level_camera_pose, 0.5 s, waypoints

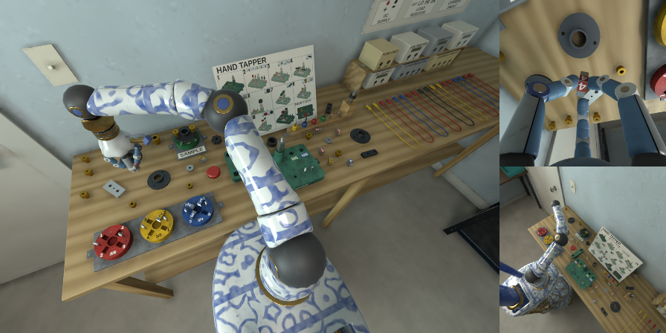R -380 559 399, -2 100 2, -44 1 -90, 23, tips 0 -14 147, 10 8 146, -28 16 146. Base. Head -22 55. Camera 675, 0 82 57, 100 0 0
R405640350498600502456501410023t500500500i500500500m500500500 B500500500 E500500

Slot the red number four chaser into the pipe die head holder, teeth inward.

R402640313498600499548500412008t500504498i496494497
